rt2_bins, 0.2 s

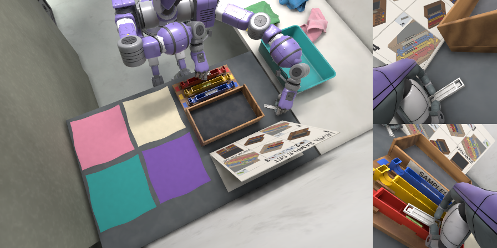R 441 81 70, 3 -11 -99, 99 11 2, 6, tips 18 32 107, 18 60 109, 6 45 64, -10 42 58. L 702 426 -3, 2 -1 -100, -88 47 -2, 6, tips 18 -31 107, 18 -60 108, 6 -44 74, -10 -40 66. Base. Camera 938 -177 933, -29 13 -95, 30 95 4

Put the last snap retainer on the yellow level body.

0 128 128 128 128 128 128 255 128 128 128 128 128 128 128 128 128 128 128 128 128 128 128 128 128 128 255 128 126 127 128 130 127 128 128 126 128 128 126 128 128 128
